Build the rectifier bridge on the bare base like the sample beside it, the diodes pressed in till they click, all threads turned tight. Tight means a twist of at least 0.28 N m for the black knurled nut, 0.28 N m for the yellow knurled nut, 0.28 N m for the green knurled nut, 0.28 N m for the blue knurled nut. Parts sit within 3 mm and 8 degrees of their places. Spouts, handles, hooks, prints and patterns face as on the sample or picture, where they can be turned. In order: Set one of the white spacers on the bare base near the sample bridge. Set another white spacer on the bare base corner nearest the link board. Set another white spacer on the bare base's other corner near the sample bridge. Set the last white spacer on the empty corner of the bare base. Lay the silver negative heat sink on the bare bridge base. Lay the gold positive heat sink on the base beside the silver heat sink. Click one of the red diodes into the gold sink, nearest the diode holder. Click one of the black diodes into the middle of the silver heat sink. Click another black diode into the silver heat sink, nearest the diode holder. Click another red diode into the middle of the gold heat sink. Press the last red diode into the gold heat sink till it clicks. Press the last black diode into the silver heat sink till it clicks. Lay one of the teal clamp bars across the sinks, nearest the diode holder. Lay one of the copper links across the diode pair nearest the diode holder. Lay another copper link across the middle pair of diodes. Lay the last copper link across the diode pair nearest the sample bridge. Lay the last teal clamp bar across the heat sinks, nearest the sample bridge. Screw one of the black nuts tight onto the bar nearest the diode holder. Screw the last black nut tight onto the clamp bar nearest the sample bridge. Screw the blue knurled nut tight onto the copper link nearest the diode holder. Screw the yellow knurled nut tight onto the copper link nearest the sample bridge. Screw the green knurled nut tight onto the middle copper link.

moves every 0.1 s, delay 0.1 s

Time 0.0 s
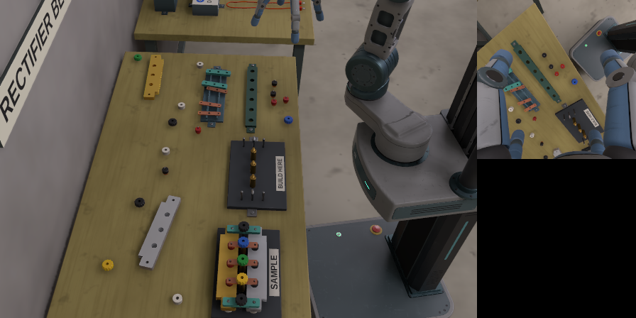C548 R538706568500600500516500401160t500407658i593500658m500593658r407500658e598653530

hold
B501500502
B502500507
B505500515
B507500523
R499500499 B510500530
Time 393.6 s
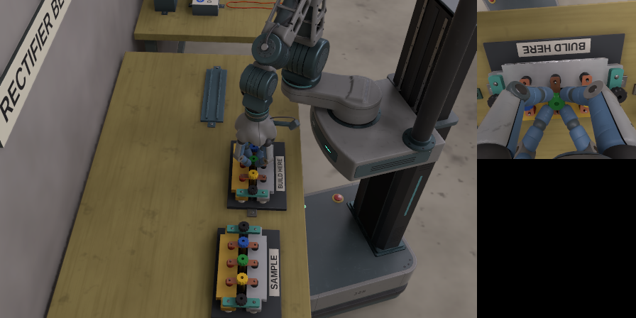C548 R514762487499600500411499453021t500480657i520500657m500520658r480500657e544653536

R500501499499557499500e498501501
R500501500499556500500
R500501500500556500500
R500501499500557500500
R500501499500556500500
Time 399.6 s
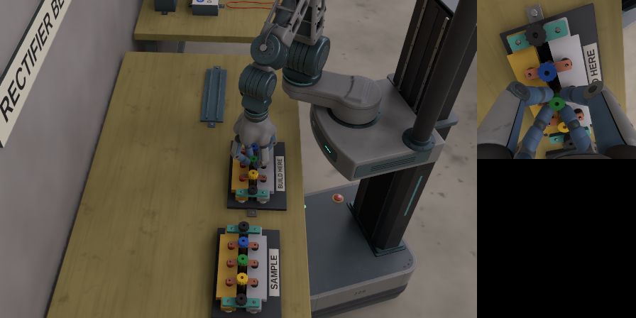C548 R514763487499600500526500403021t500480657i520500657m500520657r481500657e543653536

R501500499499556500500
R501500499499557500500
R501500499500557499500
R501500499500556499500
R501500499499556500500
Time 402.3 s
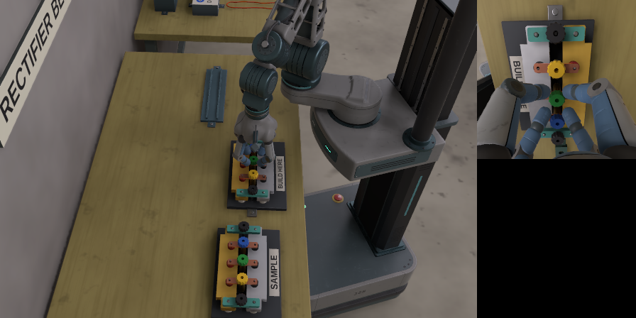C548 R514760486499600500419499559034t500474657i526500657m500526657r474500657e545653537

R500500500501441500500
R500500500501441500500
R500500500500441500500
R500500500500441500500
R500500500500440500500
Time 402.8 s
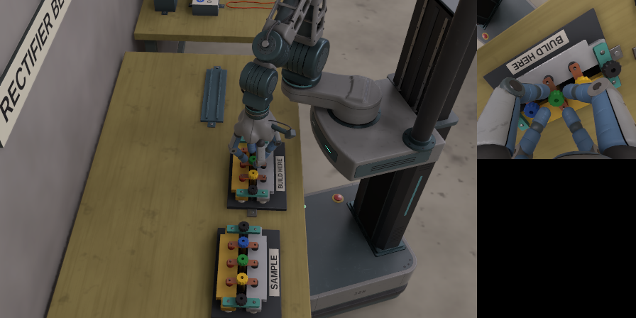C548 R514760486499600500411499455034t500473657i526500657m500526657r474500657e544653537

R500500500500440500500m500501500
R500500500500441500500
R500500501501441500500
R500500500501441501500
R500500500500441500500
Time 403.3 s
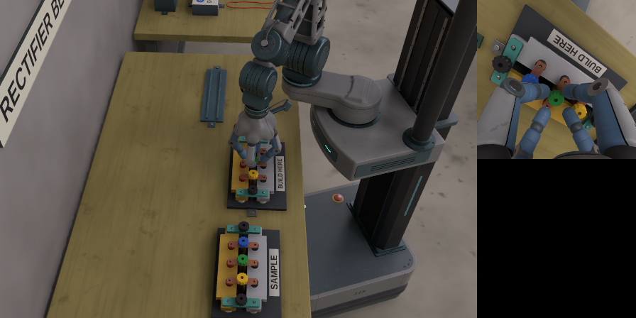C548 R514760487500600500500500400034t500473657i526500657m500527657r474500657e544653537

R500500500500441500500
R500500500500441500500
R500500500500441500500
R500500500500441500500
R500500500500441501500
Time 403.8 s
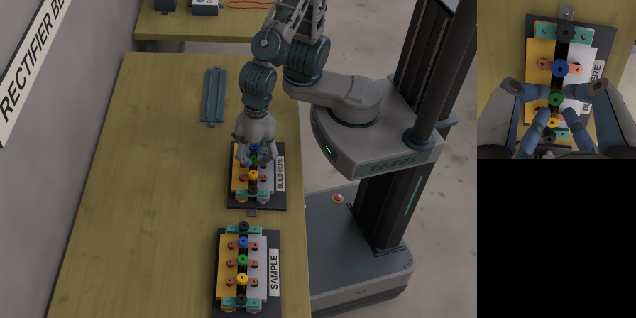C548 R514760486500600500590499455034t500473657i526500657m500527657r474500657e544653537

R500500500500441501500
R500501500500443500500
R500503500501449500500
R500505500500462500500
R500505500500475500500
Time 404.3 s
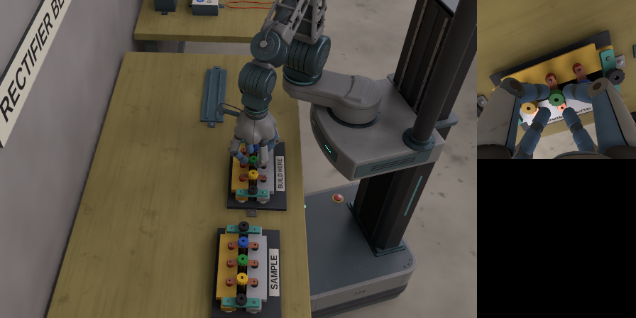C548 R515761486500600501585500553034t500473657i526500657m500527657r474500657e543653537

R500503501500488500500
R500501500500496500500
hold
hold
R500501500t500504500i496500500m500496500r504500500
R499502500
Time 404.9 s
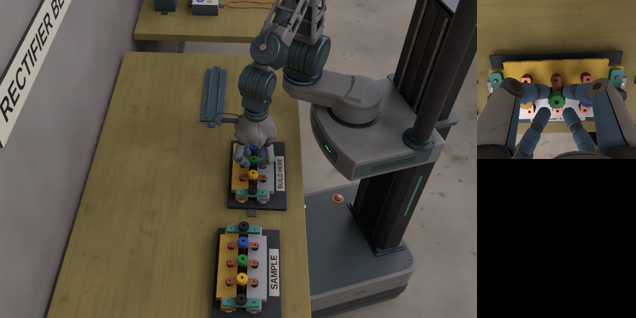C548 R514762486500600500575499566034t500474657i526500657m500527657r474500657e543653536

Rt500504500i495500500r504500500
Rt500504500i495500500m500496500r504500500
Rt500504500i495500500m500496500r504500500
R501500500500502501500t500504500i501500500m500496500r504500500
R501500500500511500500t500501499i496500498m500498499r503500499
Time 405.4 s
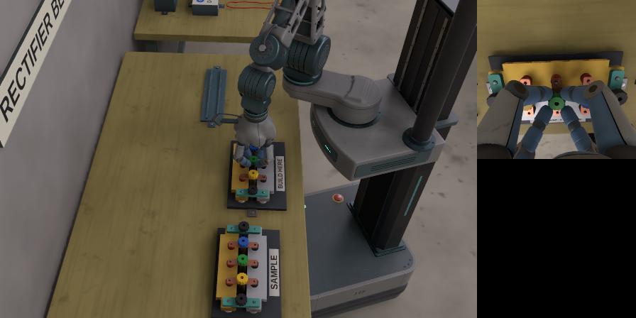C548 R514763486500600500576500566024t500479658i521500658m500522657r479500658e543653536

R500501500500523500500t500505497i490500495m500492496r508500496
R500501501500538500500t500507496i487500494m500490495r510500495
R500500500500550500500r510500495e500502503
R500500500500556500500t500508497i487500494m500489495r512500494
R501500500499557500500t500508496i485500493m500487494r513500493
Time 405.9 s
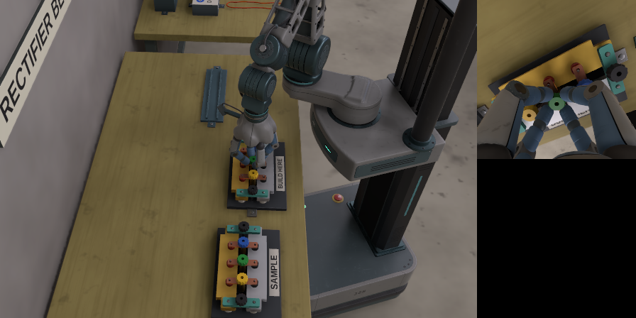C548 R514763486500600500600500507021t500480657i520500657m500520657r480500657e543654536

R501500500499557500500t500509496i485500493r514500493
R501500500500556500500
R501500500500556500500
R500500500500557499500
R501500500499557499500
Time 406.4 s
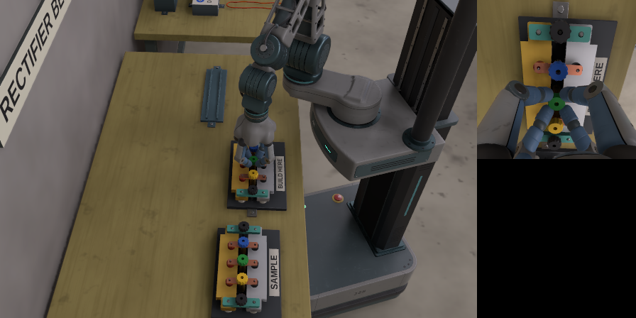C548 R514763487499600500555500417021t500480657i520500657m500520657r480500657e543654536

R501500500500557500500
R501500500500556500500
R501500500500556500500
R500500500500557500500
R500500500499557500500
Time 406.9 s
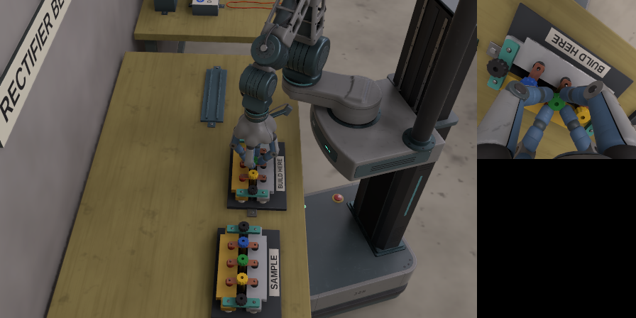C548 R514763487499600500454499411021t500480657i520500657m500520657r480500657e543653536

R500500500499557500500
R500500500499557500500
R500500499500556500500
R500500499500556500500
R500500500500557500500e499501501
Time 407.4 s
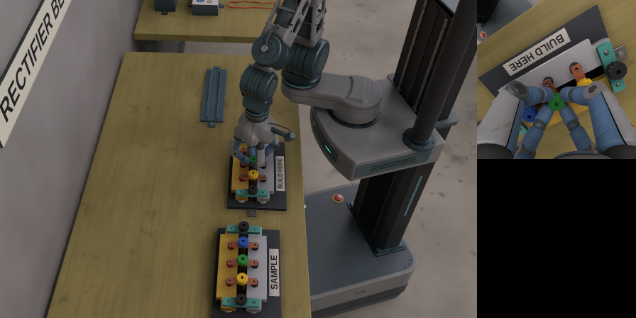C548 R514763487499600500400499496021t500480657i520500657m500520657r480500657e544653535

R500500500499557500500
R500500500499557500500
R500500500500555500500
R500500500500544500500
R500500500500531500500
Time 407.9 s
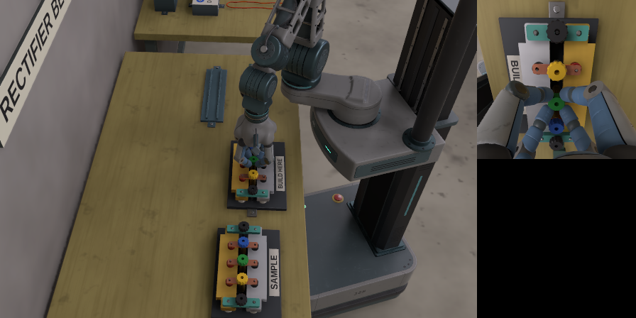C548 R514763487499600501445499584021t500480657i520500657m500520657r480500657e544653535

R500500500500517500500
hold
Rt500505498i490499496m500491496r509499496
Ri490499496
Rt500504498i492500497m500493497r507500497
R500499500t500502499i497500499m500498499r503500499
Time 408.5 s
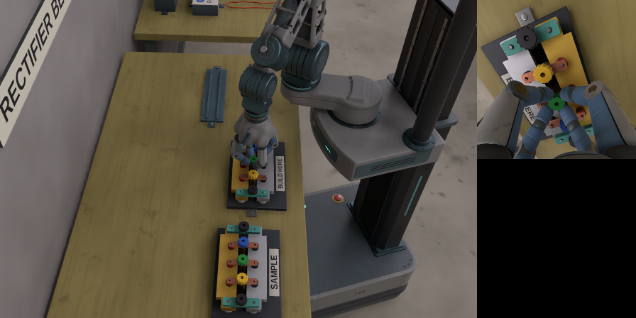C548 R514763487499600501464499593022t500480657i521500658m500520657r480500657e544653535

R500498500500499500500t500499500i501500500m500501500r499500500
R500495500500492500500t500497500i503500500m500503500r497500500
R500492500500482500500t500496500i504500500m500504500r496500500
R500493500500467500500i503500499
R500496500500454500500t500498500r497500500
R500498500500447500500t500498500i502500500
